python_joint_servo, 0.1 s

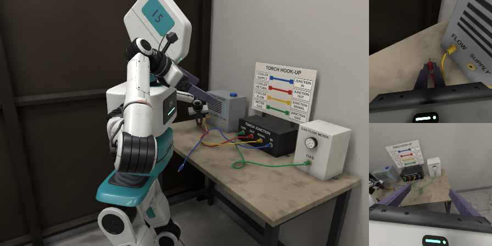R joints 98 61 -19 139 -67 89 66, 293 -130 1285, 62 61 -50, 55 -79 -29, 128. L joints 103 125 -116 101 43 -67 -82, 149 782 854, -2 59 -81, 96 24 16, 16. Torso joints 358. Base. Camera 411 -998 1470, -19 93 -33, 98 21 1
right.servo_j([1.706, 1.064, -0.338, 2.427, -1.165, 1.554, 1.152])
right.gripper.move(0.128)
left.servo_j([1.791, 2.189, -2.023, 1.761, 0.742, -1.173, -1.439])
left.gripper.move(0.016)
torso.move(0.358)
base.move(0.000, 0.000, 0.000)

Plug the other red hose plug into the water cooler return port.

right.servo_j([1.705, 1.065, -0.337, 2.427, -1.165, 1.553, 1.151])
left.servo_j([1.728, 2.226, -1.927, 1.815, 0.790, -1.155, -1.584])
left.gripper.move(0.000)
